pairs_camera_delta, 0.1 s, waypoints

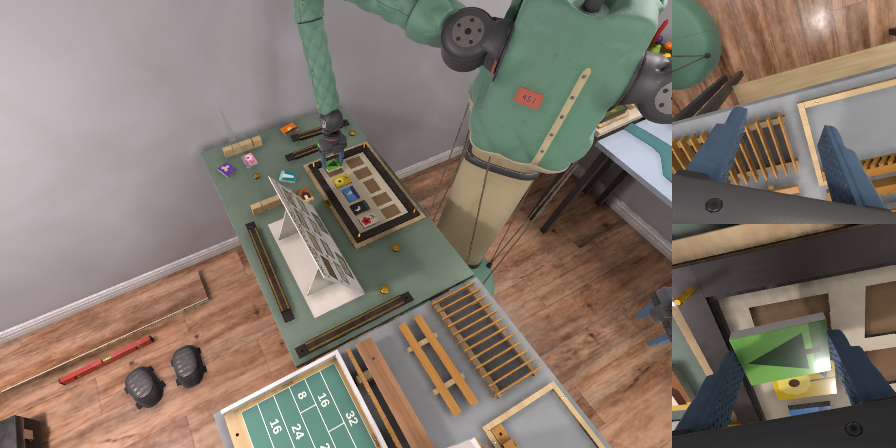R -14 -253 1625, 2 67 74, 87 -37 31, 67. L 760 254 959, 0 55 83, -2 83 -55, 58. Base. Camera 1267, 1 -56 -83

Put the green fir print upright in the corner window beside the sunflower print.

R: position x=+4 y=+11 z=+20 rotation rx=-0.2 ry=+0.8 rz=+1.0 grip=-4 | L: position x=-1 y=+0 z=+0 rotation rx=+0.3 ry=-0.2 rz=-0.1 | base forward=+0 left=+0 turn_left=-0.1
